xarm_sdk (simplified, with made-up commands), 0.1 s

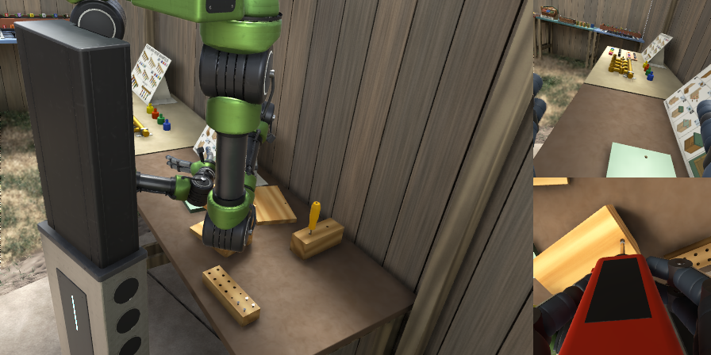R 393 -9 1152, 1 -1 -100, -53 -85 0, 35, tips 0 -26 144, 12 26 146, -12 26 146. L 411 259 1100, 30 95 -2, 95 -29 12, 126, tips 0 75 146, 12 -74 147, -12 -74 146. Base. Camera -516 -739 1781, 71 51 -48, 62 -77 11
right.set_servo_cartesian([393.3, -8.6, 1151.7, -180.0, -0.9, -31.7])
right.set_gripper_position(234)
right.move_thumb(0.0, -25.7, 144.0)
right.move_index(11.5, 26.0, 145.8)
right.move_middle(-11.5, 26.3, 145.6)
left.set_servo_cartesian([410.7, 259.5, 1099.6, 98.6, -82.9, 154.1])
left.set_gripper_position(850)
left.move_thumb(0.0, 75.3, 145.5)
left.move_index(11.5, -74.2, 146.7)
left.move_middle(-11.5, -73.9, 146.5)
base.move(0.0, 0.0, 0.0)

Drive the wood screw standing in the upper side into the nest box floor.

right.set_servo_cartesian([392.7, -9.7, 1139.0, -180.3, -0.7, -32.0])
right.set_gripper_position(135)
right.move_thumb(0.0, 15.3, 121.1)
right.move_index(11.5, -7.9, 131.9)
right.move_middle(-11.5, -7.3, 131.7)
left.set_servo_cartesian([411.5, 259.5, 1099.5, 98.9, -83.0, 153.8])
left.set_gripper_position(848)
left.move_thumb(0.0, 75.0, 145.5)
left.move_index(11.5, -74.3, 146.5)
left.move_middle(-11.5, -74.0, 146.3)
